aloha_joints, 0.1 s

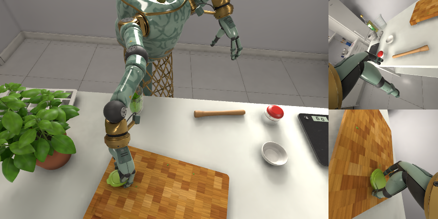R joints 103 24 -72 37 -97 49 119, 485 -535 945, -8 -33 -94, 98 -20 -1, 30, tips 13 10 105, 13 69 106, 5 37 54. L joints 141 11 75 91 103 78 -103, 403 -5 1090, 0 0 -100, -100 0 0, 81, tips 13 10 103, 18 -89 104, 3 -89 105. Torso joints 646. Camera 677 -586 1505, -41 44 -80, 68 73 6
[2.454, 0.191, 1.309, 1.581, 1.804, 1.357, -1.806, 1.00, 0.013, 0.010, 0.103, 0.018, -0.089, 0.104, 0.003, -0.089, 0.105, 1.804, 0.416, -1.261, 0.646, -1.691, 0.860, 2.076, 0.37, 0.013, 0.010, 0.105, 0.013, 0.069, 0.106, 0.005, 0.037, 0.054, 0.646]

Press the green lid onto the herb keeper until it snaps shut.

[2.454, 0.191, 1.309, 1.581, 1.804, 1.357, -1.806, 1.00, 0.013, 0.010, 0.103, 0.018, -0.089, 0.104, 0.003, -0.089, 0.105, 1.806, 0.413, -1.260, 0.650, -1.690, 0.860, 2.074, 0.18, 0.014, 0.018, 0.104, 0.014, 0.062, 0.105, 0.005, 0.037, 0.054, 0.646]
